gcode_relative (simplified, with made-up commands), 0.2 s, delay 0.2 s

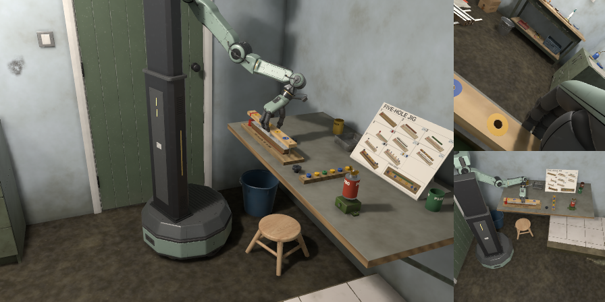R 140 -555 98, 0 5 -100, -93 38 2, 38, tips 19 27 148, 30 84 150, 8 84 150, -13 51 68. Base. Camera -1307 -1752 854, 62 66 -43, 73 -68 2

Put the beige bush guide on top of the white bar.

G91 G1 X0.0 Y-0.4 Z-9.7 A0.0 B0.0 C0.0 S23.2
